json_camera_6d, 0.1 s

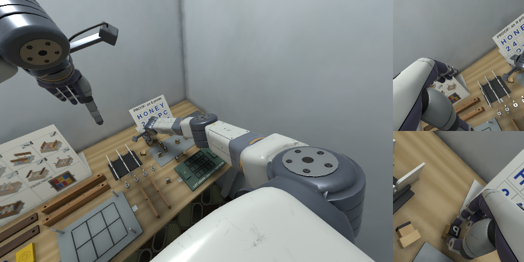R -293 62 914, 0 68 74, -73 -50 46, 10, tips 15 28 124, 15 62 126, 6 44 74, -10 40 66, -21 39 59. L -270 -59 389, 0 68 74, 65 56 -51, 96, tips 15 12 123, 21 -106 124, 4 -106 125, -13 -107 122, -28 -104 102. Camera 1595, 0 -68 -74
{"right": {"position": [-0.293, 0.062, 0.914], "rotation": [-0.678, 0.539, -0.499, -0.735, -0.501, 0.458], "gripper": 0.010, "thumb": [0.015, 0.028, 0.124], "index": [0.015, 0.062, 0.126], "middle": [0.006, 0.044, 0.074], "ring": [-0.010, 0.040, 0.066], "little": [-0.021, 0.039, 0.059]}, "left": {"position": [-0.270, -0.059, 0.389], "rotation": [0.759, -0.480, 0.440, 0.651, 0.559, -0.513], "gripper": 0.096, "thumb": [0.015, 0.012, 0.123], "index": [0.021, -0.106, 0.124], "middle": [0.004, -0.106, 0.125], "ring": [-0.013, -0.107, 0.122], "little": [-0.028, -0.104, 0.102]}}

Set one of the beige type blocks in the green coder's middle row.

{"right": {"position": [-0.293, 0.063, 0.914], "rotation": [-0.679, 0.539, -0.499, -0.734, -0.501, 0.458], "gripper": 0.004, "thumb": [0.015, 0.032, 0.124], "index": [0.016, 0.055, 0.126], "middle": [0.006, 0.044, 0.074], "ring": [-0.010, 0.040, 0.066], "little": [-0.022, 0.039, 0.060]}, "left": {"position": [-0.270, -0.059, 0.388], "rotation": [0.759, -0.480, 0.440, 0.651, 0.560, -0.513], "gripper": 0.096, "thumb": [0.015, 0.012, 0.123], "index": [0.021, -0.106, 0.124], "middle": [0.004, -0.106, 0.125], "ring": [-0.013, -0.107, 0.122], "little": [-0.028, -0.104, 0.102]}}
